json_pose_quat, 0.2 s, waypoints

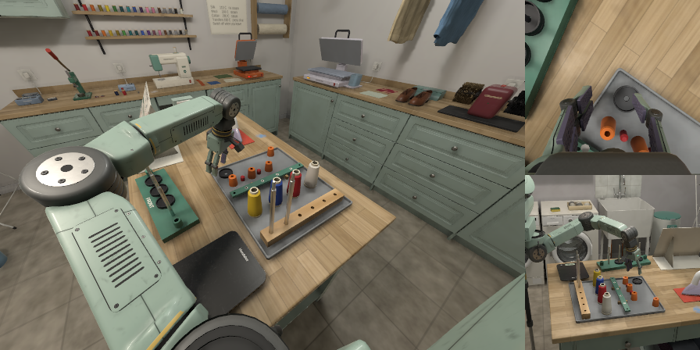R 799 -97 954, 20 20 -96, 68 -73 -1, 65. Base. Head -24 40. Camera 234 -34 1357, 70 -31 -64, -40 -91 0
{"arm": {"position": [0.799, -0.097, 0.954], "rotation": [0.055, -0.921, -0.363, -0.129], "gripper": 0.065}, "base": [0.000, 0.000, 0.000], "head": [-0.416, 0.697]}

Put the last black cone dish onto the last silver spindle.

{"arm": {"position": [0.809, -0.125, 0.933], "rotation": [0.052, -0.922, -0.361, -0.131]}, "base": [0.000, 0.000, 0.001], "head": [-0.414, 0.696]}
